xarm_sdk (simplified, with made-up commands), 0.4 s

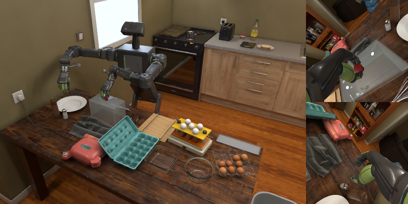R 508 -361 1043, 1 0 -100, 95 30 1, 36, tips 15 21 124, 24 72 125, 6 72 125, -10 41 66, -21 39 60. L 367 -124 957, 0 1 -100, -95 30 0, 26, tips 15 -25 124, 24 -65 125, 6 -66 125, -10 -40 59, -21 -40 54. Base. Camera 1808 750 1910, -81 -27 -52, -32 95 1
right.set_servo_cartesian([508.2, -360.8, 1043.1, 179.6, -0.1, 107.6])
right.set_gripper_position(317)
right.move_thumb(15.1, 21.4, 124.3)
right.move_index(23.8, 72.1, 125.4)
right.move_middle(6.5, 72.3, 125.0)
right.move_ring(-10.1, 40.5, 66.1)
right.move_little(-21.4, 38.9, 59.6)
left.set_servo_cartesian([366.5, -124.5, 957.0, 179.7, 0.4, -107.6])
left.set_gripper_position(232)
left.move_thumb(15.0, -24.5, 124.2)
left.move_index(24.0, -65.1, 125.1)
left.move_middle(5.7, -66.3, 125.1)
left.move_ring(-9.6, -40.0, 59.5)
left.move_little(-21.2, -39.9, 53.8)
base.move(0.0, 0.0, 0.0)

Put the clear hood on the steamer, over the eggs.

right.set_servo_cartesian([508.3, -360.7, 1043.0, 179.6, -0.1, 107.6])
right.set_gripper_position(319)
right.move_thumb(14.5, 21.4, 124.5)
right.move_index(24.1, 72.0, 125.1)
right.move_middle(6.5, 72.5, 125.1)
right.move_little(-20.6, 39.1, 59.8)
left.set_servo_cartesian([366.7, -124.5, 960.0, 179.8, 0.4, -107.5])
left.set_gripper_position(99)
left.move_thumb(15.9, -38.0, 120.4)
left.move_index(23.1, -59.3, 123.6)
left.move_middle(5.5, -59.2, 122.5)
left.move_ring(-9.6, -41.0, 56.7)
left.move_little(-21.3, -41.2, 51.8)
